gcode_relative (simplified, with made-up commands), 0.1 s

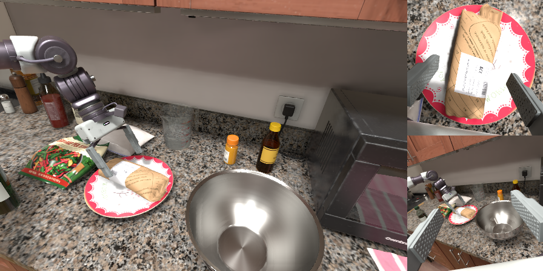R 407 -94 382, 37 93 -7, 93 -37 -2, 104. L 419 503 84, 26 -41 -87, -87 -49 -3, 104. Camera 336 12 464, 50 69 -53, 83 -56 5

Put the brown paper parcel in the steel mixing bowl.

T2 G91 G1 X3.0 Y-4.1 Z-10.4 A-0.3 B0.3 C0.0 S104.0
